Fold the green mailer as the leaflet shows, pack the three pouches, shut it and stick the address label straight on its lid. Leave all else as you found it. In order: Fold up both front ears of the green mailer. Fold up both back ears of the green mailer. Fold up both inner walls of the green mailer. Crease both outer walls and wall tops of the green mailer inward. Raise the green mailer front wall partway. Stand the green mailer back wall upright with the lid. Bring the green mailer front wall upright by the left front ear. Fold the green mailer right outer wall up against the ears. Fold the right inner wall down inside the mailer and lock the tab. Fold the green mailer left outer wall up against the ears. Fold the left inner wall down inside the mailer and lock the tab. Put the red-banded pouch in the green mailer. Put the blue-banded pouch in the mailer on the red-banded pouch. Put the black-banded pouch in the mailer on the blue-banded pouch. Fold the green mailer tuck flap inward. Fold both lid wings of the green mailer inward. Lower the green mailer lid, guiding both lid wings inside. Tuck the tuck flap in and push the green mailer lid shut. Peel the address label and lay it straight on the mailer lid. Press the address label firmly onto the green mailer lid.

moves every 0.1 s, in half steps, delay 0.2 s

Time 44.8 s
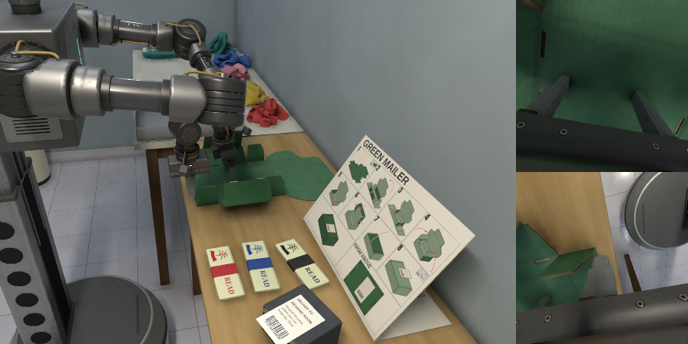C532 R459674491504600505404505473000e485580441 L486683534517598505527500404089e450582576

hold
R506502501e500492502
hold
hold
hold
R502500500
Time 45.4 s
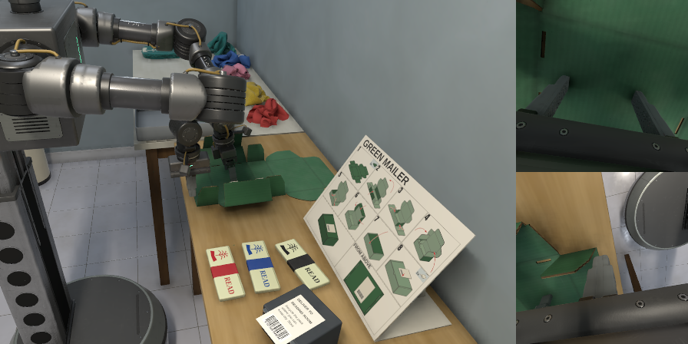C532 R459674491504600505404505473000e485579441 L486683534517598505527500404089e450582576

R506498499
R515496493500498500500
R521492494
R522484500
R526478506
R531476509
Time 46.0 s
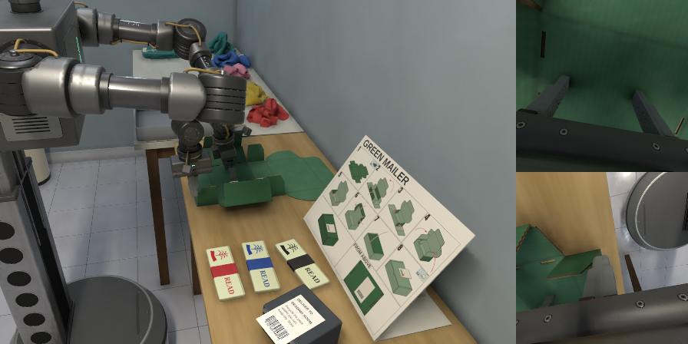C532 R462673490504600505404505472000e485577439 L486683534517598505527500404089e450582576

R541474512
R549478515
R553484515
R557492515 L500516502
R555500515
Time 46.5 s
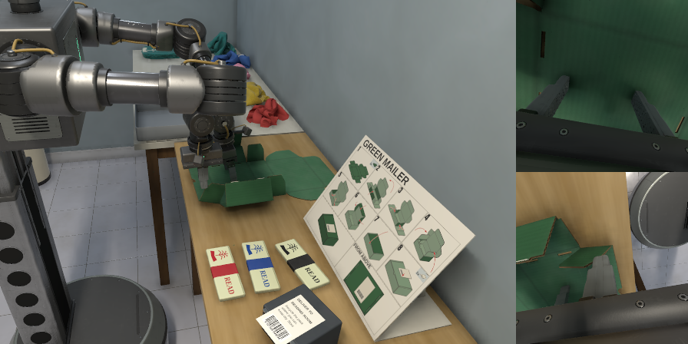C532 R470666493504600504404505472000e486572437 L486683534518598505528500404089e450582575

R553508515
R549516515
R539520512
R530522507
R522524504
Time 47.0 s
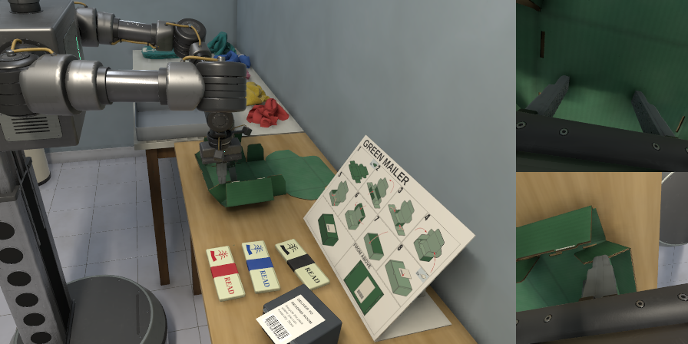C532 R483665497504600505404505473000e486571439 L486683534518598505528500404089e450582575

R514522501
R506520499
R502510498500498500500
R500492500e500486500
R517476508500500496500e500474504
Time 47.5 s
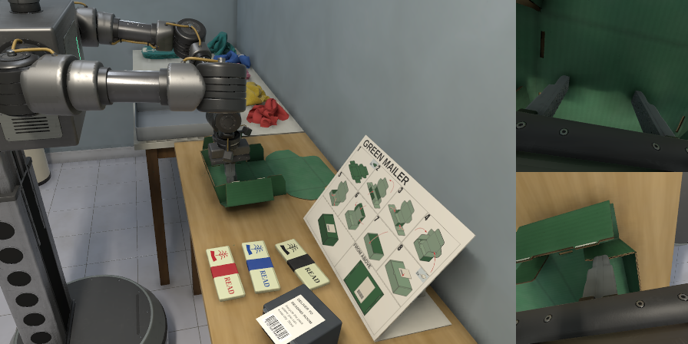C532 R487666498505600505404506473000e486572439 L486683534517598505528500404089e450582575

R548466521503502492500e499470508
R576474527503500490500
R596490529503500490500
R602502528503500490500
R606504528503500490500
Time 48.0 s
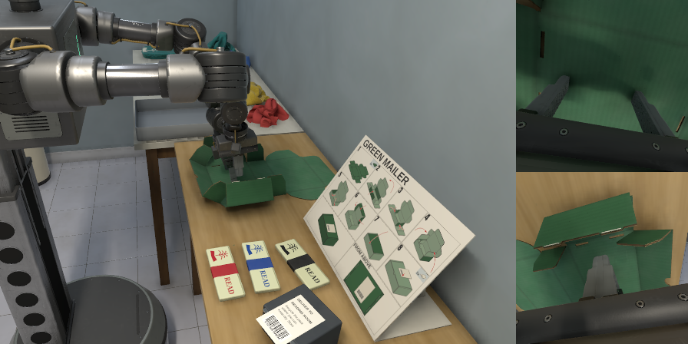C532 R498660502511599507405512472000e485567443 L486683534517598505528500404089e450582575

R606508528503500490500
R604510530503500490500
R592526531503500490500
R574550529
R548562523
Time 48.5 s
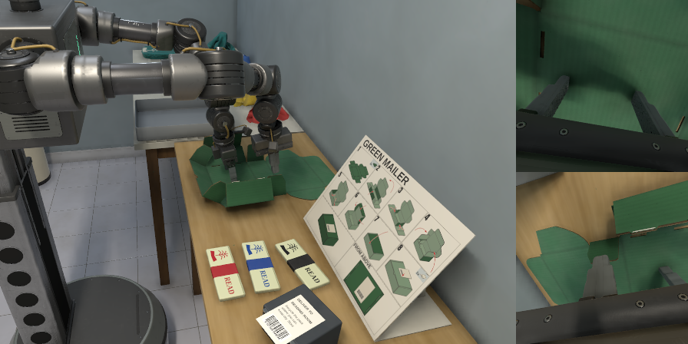C532 R526661510519598510406521473000e483572456 L486683534517598505528500404089e450582575

R523556512
R508540505
hold
R502506500
hold
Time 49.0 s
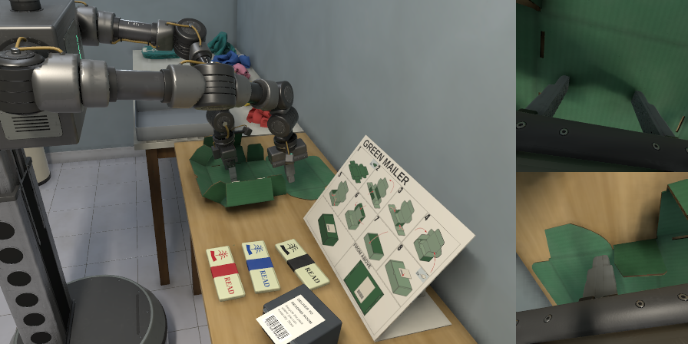C532 R534673513520597510406522473000e478583467 L486683534517598505528500404089e450582575

hold
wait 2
R502506500
hold
R502504502
R502502502
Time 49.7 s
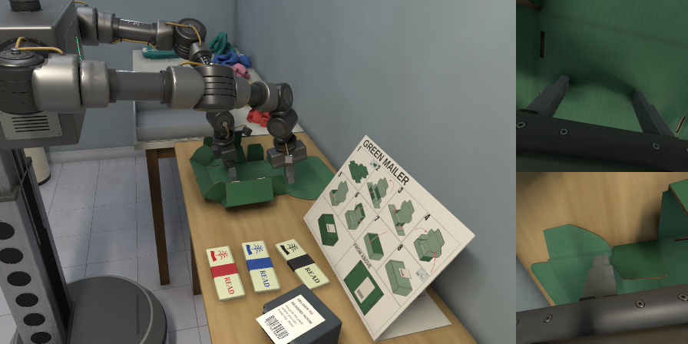C532 R534674513520597510406522473000e478583467 L486683534517598505528500404089e450582575

hold
R500502500
R494500501500498500500
R488498503500496498500
R484490501500498496500
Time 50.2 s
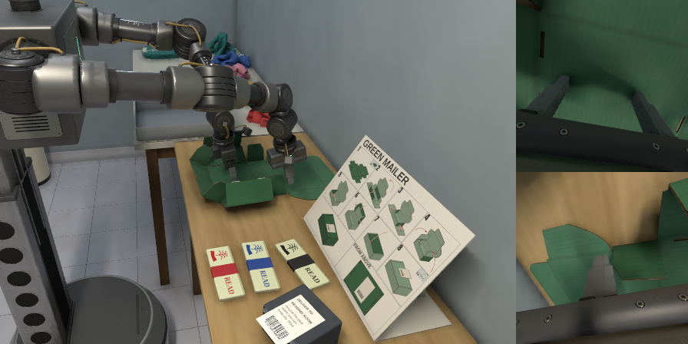C532 R533674513520597510406522473000e479583466 L486683534517598505528500404089e450582575

R482482498500500496500e513470465
R478478494503500494500
R473478491503500494500
R465476491503500494500
R461478488503500492500
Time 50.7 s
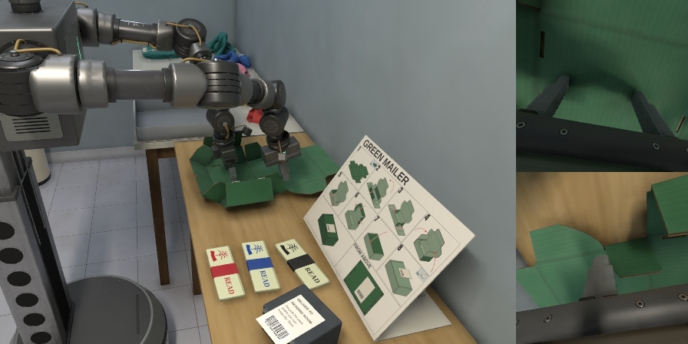C532 R529669513526596512408528472000e483576455 L486683534517598505527500404089e450582576

R457486488503500492500
R455492488503500494500
R457500488501498494500
R461506486500500496500
R463512483500500502500
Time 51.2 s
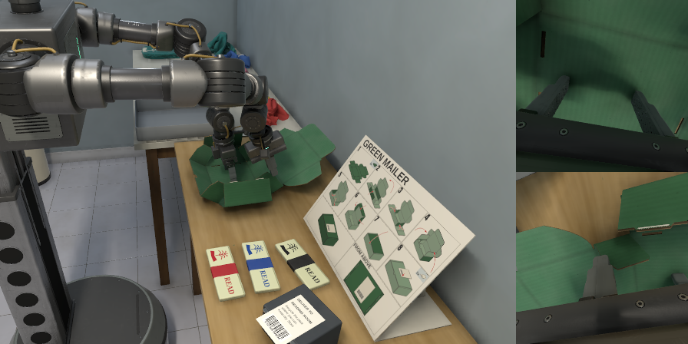C532 R518664509534593515411537474000e485572445 L486683534517598505527500404089e450582576

R466516479497500508500e503500486
R464522481495500510500e502500496
R465526485495500512500
R469526487495498512500
R475526490495500512500
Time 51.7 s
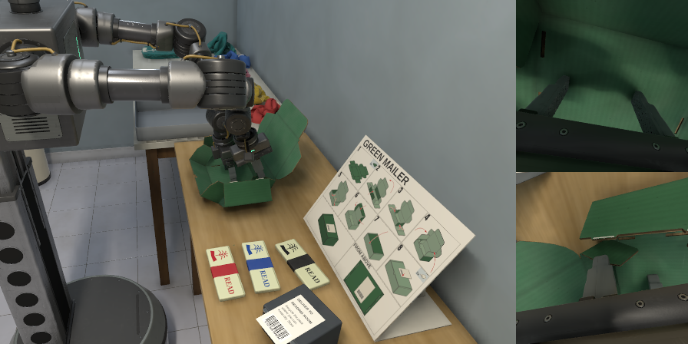C532 R508666505533593514410535473000e485572441 L486683534517598505527500404089e450582575

R483524492497500512500
R488520495497500510500
R498516498497500506500
R502512500
hold
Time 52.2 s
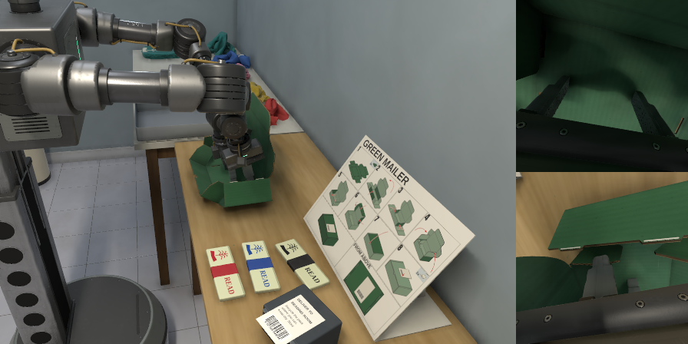C532 R502669503525596512408527472000e485574441 L486683534517598505527500404089e450582576

hold
L498498502498496500500
L494476499494490499493
L490440497488484499500
L484414499486476499489e492444547
L476418504484458501500e490448547
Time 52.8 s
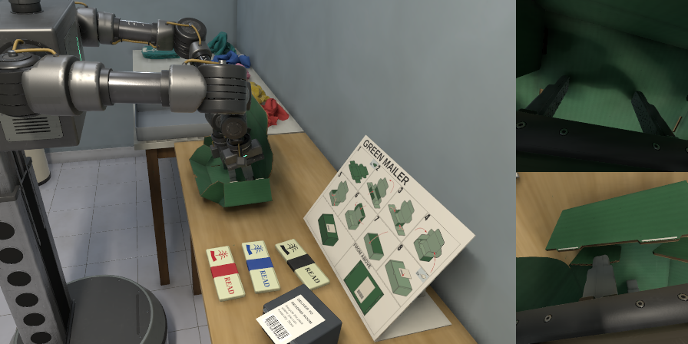C532 R502669503524596512408526472000e485574441 L485680534517598503532497405089e449579580

L469434511484442504500
L466456519485434511500
L466474523485430513496
L466484525487428513500
L466486525489430513500
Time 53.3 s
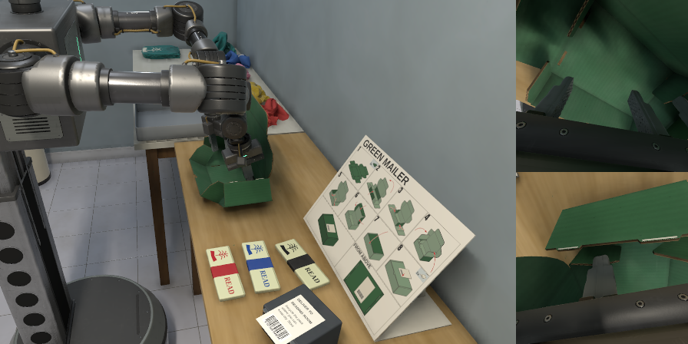C532 R502669503524596512408527472000e485574441 L477662536515599496572487432075e445571592

Re500506504 L468486525487432515500e483488537
Re500506502 L468488525487430515496e480476538
L468490525487430513500e478488542
L468498525489434513500
L473516528491446511500
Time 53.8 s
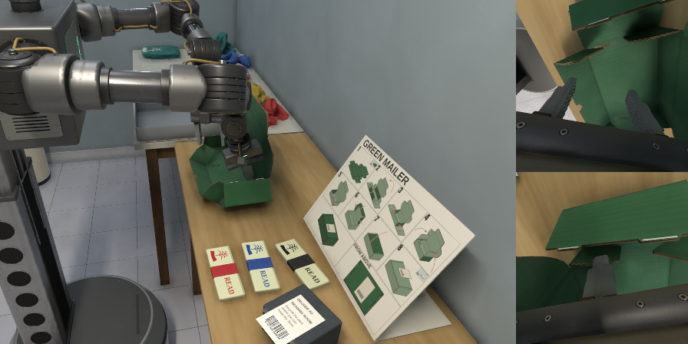C532 R502669504524596512408527472000e485573441 L467658543507599491599492492070e440569603

L478540526493464507500
L490544521496482504500
L497542516
L507530509
L517516508502500500493
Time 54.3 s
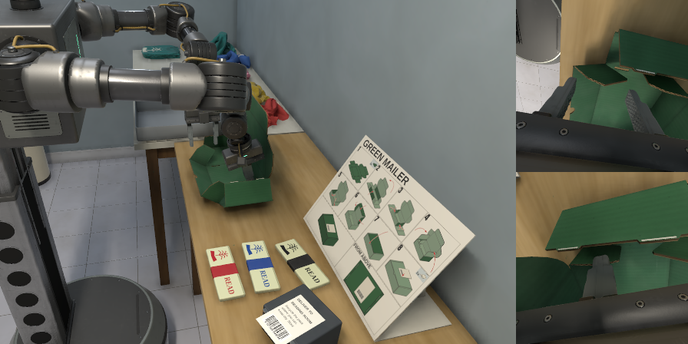C532 R502669503524596512408527472000e485573441 L461665550504599486596500528070e435577611

L524502506
L526494506500500500487
L530490507
L531492509
L533498509500500498500
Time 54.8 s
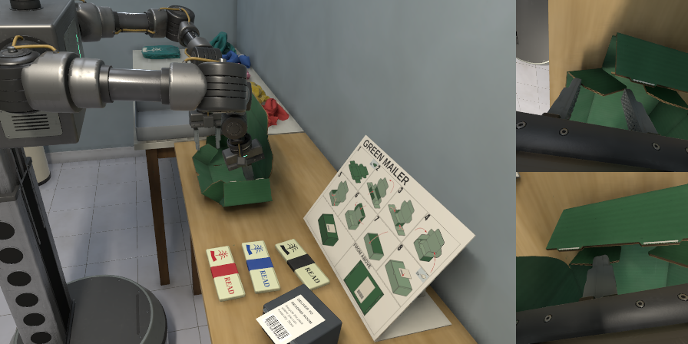C532 R502669503524596512408527472000e485573441 L466666551504599487596500528058e436577610

L535502509
L539506510
L543510510500500496497
L539516510502500496497
L535518509502500496497
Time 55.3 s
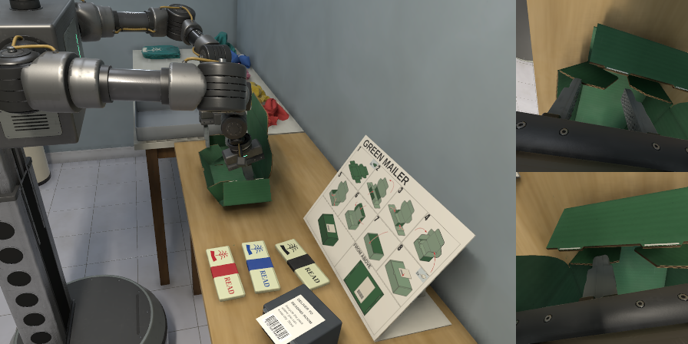C532 R502669503525596512408527472000e485573441 L475665554504599486596500528058e437576608

L529520509
L524522506
L512520503
L504518502
L502518502
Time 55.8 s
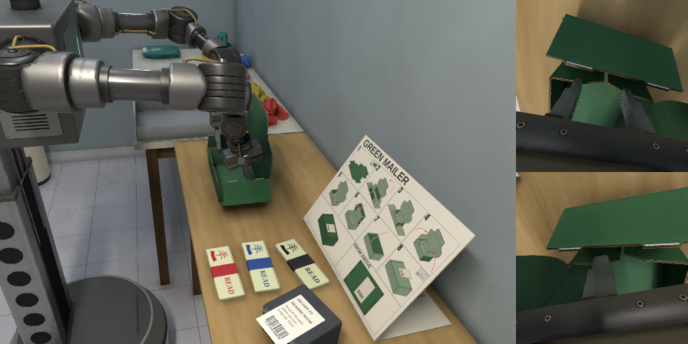C532 R502669503525596512408527472000e485573441 L483668555506599487596498528055e439578605

hold
hold
R498494500500500502500
R494476501502496500510 L502518502
R496454502500484496500 L502518502
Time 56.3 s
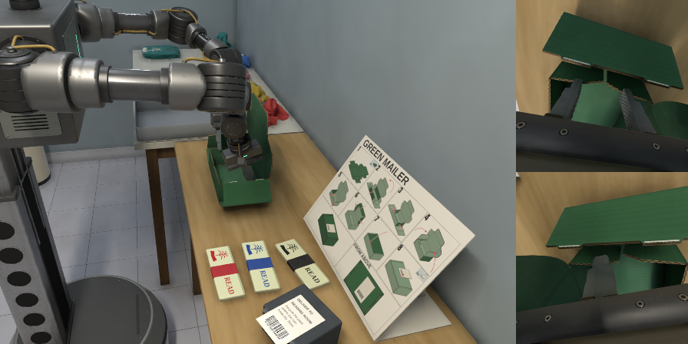C532 R502669503524596512408527472000e485573441 L483668555505599487596499528055e439578605

R498444496497468492527
R503456492493452487500
R509472489490442483519
R513484487486438483500e498468480
R513488485486436483519e498470482
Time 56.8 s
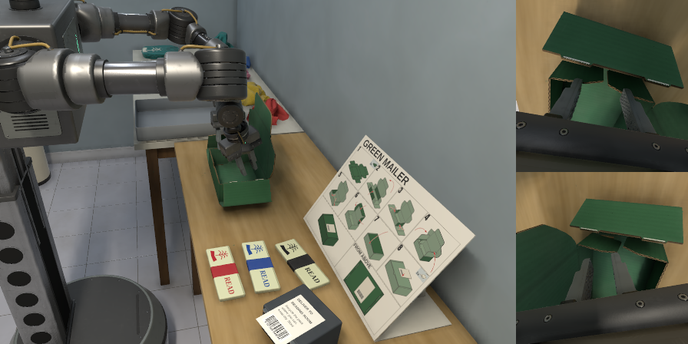C532 R501657502529594517426533442041e485563435 L483668555505599487596499528055e439578604

R513490487486436483500
R513492487484436480519
R513496485484436480500
R513500485486436483518
R513508487486438483500
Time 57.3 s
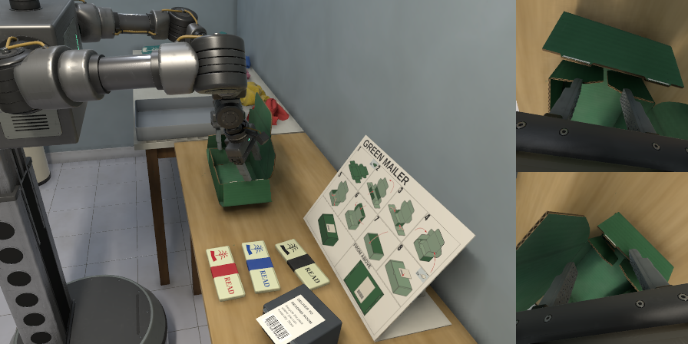C532 R504654497533592523479531407076e485558429 L483668555505599487596499528055e439578605

R511520487486444483505e500502482
R507540493491462489500
R506558497494480495500
R504568500498492498500
R504568502e503568494 Le498512502
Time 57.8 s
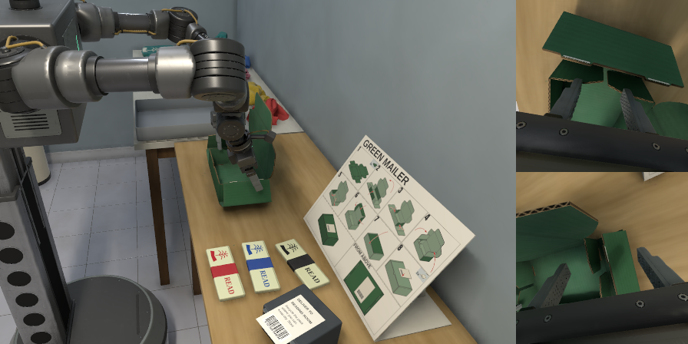C532 R506662495533590527522521405095e485562425 L483668555505599487596499528055e439578604

R502558500e501564490
R502544498
R502524502
hold
R502502502
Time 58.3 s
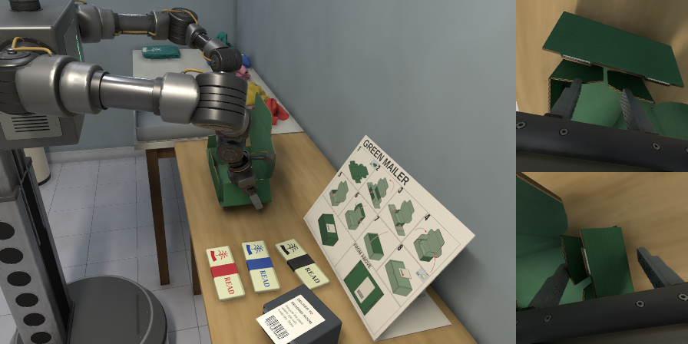C532 R506674494534590528523521405095e485575425 L483668555505599487596499528055e439578605

hold
hold
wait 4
R501496516
R497488528
R495474536502500500500
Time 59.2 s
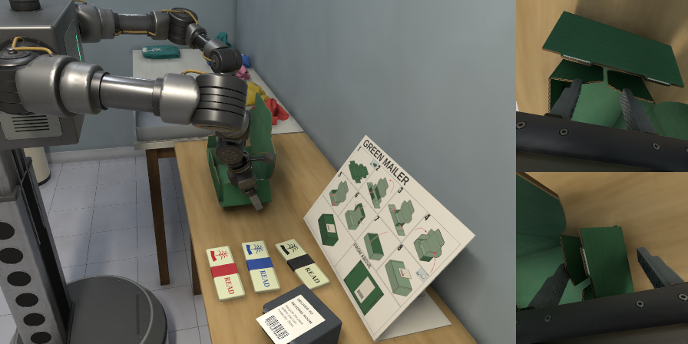C532 R506674495534590528522521405095e485574426 L483668555505599487596499528055e439578605

R495466534506500503500
R492462539516500505500
R492464541526500506495
R492476545532502503500
R494492542534502501474e495532463
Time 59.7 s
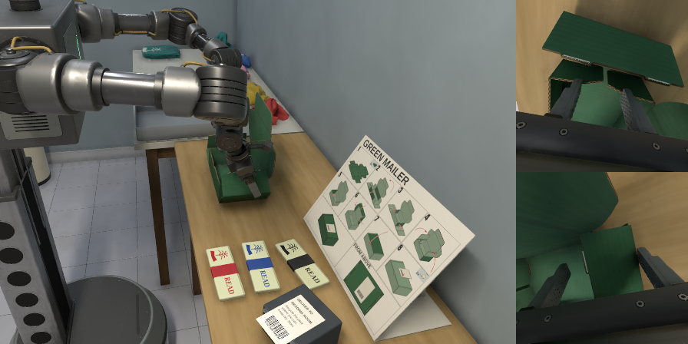C532 R504666504532588535522529407096e486571426 L483668555505599487596499528055e439578605

R498506522520502498500
R504516498502502496472
R503524490486502495500
R501530494473500491486
R498538498455500490500
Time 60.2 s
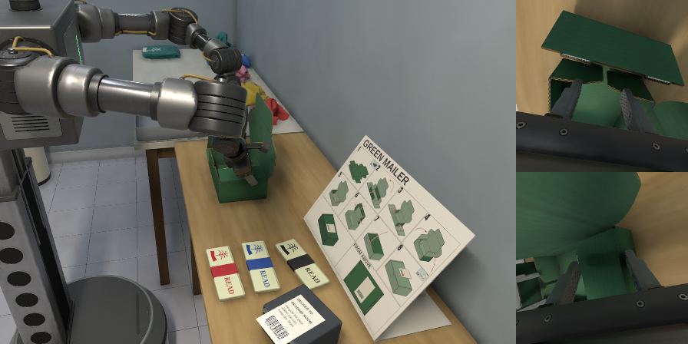C532 R503665508534581547520542412050e485576423 L483668555506599488596498528055e439578605

R494542501445500491500
R488548501452498502500
R482552496464498515493
R481552492478500522500
R482546494486500521500
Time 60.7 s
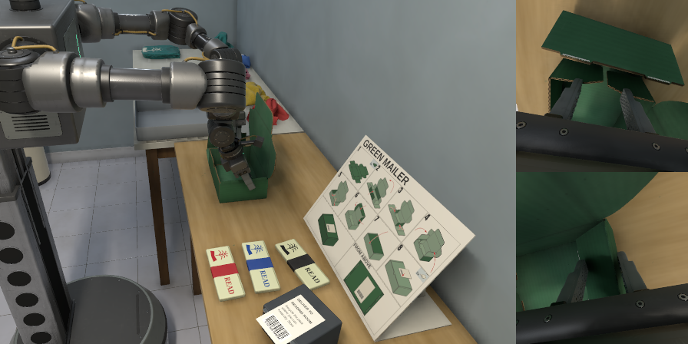C532 R501675507538592513523504403038e484575450 L483668556506599487596498528055e439578605

R490528497493500513500
hold
hold
R502504500
R502502498498500500490
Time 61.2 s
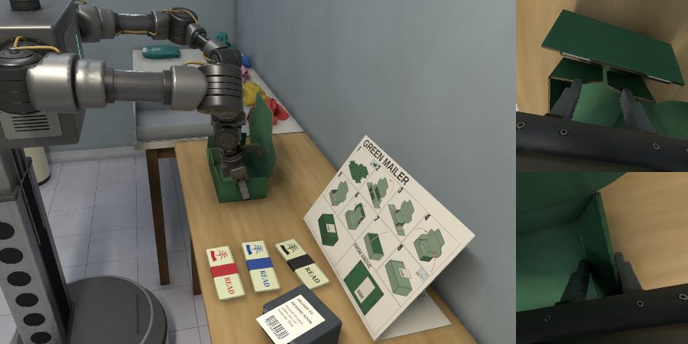C532 R498681506527596505523499403036e483578453 L483668556506599487596498528055e439578605

R507502495498498500490
R509502487498498500490e500492498
R510500483498500498465
R510500483
R507502485498500500500
R509502487
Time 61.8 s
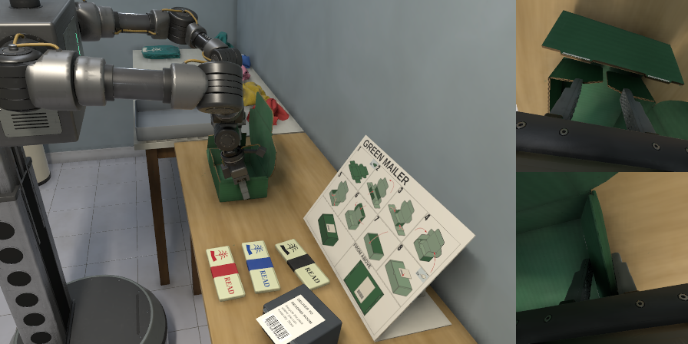C532 R498681504527596505524498403028e483577452 L483668556506599487596498528055e439578605

hold
hold
hold
hold
hold
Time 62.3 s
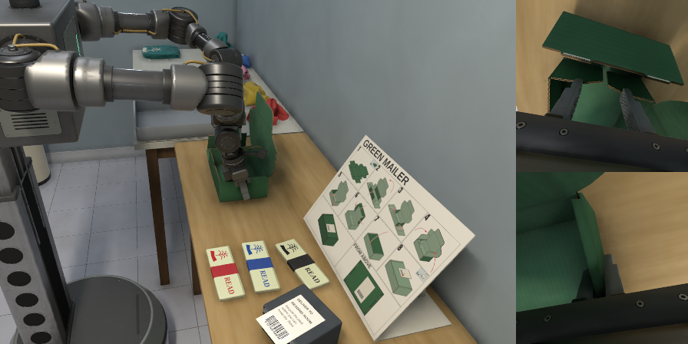C532 R499682502527596504524497403009e483577451 L483668555506599487596498528055e439578604

hold
R502500502500500500510
R502500502502500500506
R504502500502500500513
R504502498
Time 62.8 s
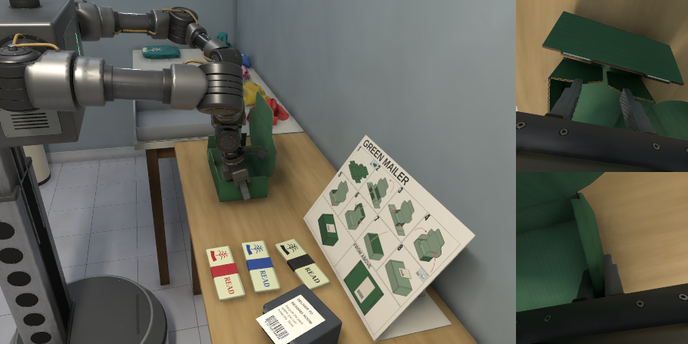C532 R499681502527596504524497403017e483577451 L483668555506599487596498528055e439578604

R504500500500500498506
R512492503505500488500
R522484504510500477500
R526482504511500471500
R528484505507500469500
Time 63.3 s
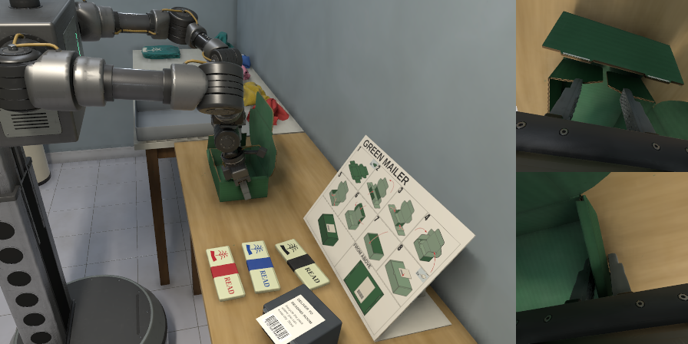C532 R501680503533594508524499403025e484576449 L483668556506599487596498528055e439578605

R528488501495500467500
R524494496485500468491
R516498497478500476500e484518559
R508504499477500488500
R506508497480500494500
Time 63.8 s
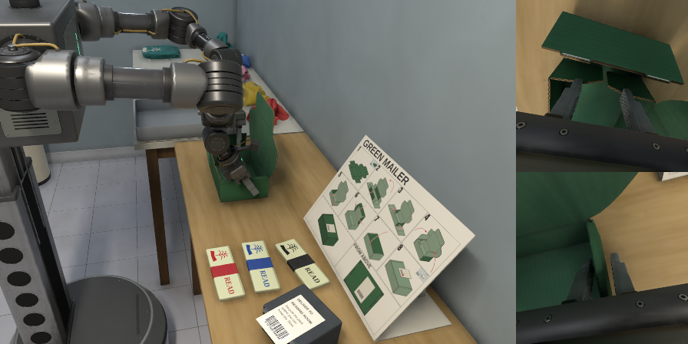C532 R506676504558581506524491403025e482578457 L483668555506599487596498528055e439578605

R507510495486500495495
R504516496
R504518498495502493500
R504522498
R504528498497502492510
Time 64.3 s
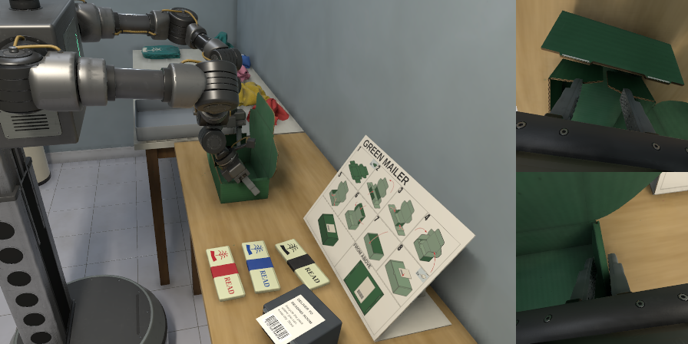C532 R507677503561579499525480405019e480580462 L483668555506599487596498529055e439578605

R504532498495500491500
R504536498493500491504
R508534497493502489500
R510534497
R513536495
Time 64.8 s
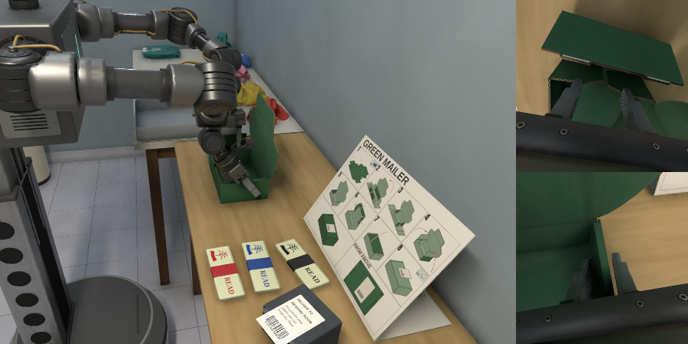C532 R507678503562578497525476406026e479581464 L483668555507599487596497529055e439579605

R513536495499504490497
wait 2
R514536497
R514538497499504488496e491542509
R514538497499504488508 L499520506502502500503
L499520506502502500503
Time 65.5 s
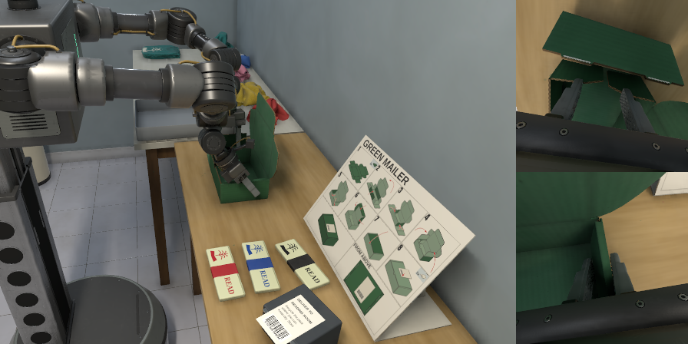C532 R507678503562578497526476406024e480582463 L483668555507599487596497529054e439579605

L499520506502500502503
hold
hold
hold
hold
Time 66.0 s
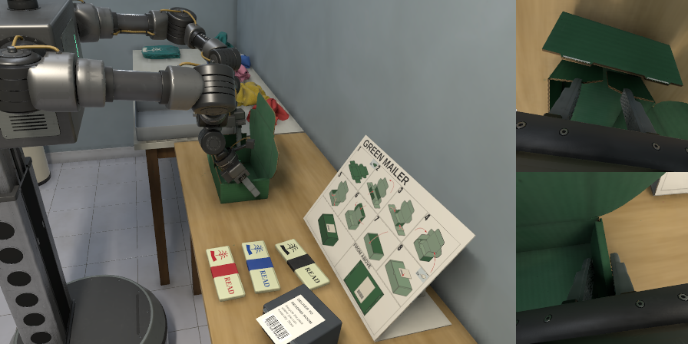C532 R507678503562578497526476407025e480582463 L483668555507599487596497529056e439579605

R516542497
R518544498
R520544498
R520546498
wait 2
R510508503500500502500 L510508503500500502500
